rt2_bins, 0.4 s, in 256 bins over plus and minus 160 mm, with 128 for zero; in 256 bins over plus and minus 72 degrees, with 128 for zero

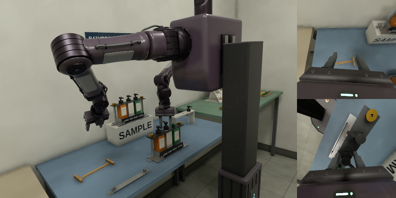R 359 -70 160, 0 0 -100, 83 56 0, 44. L 506 314 245, 63 -9 -77, -14 -99 0, 60. Base. Camera -396 737 589, 72 -65 -22, -68 -73 -7

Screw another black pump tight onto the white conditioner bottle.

0 128 128 128 128 128 128 195 128 128 128 128 128 128 117 128 128 128
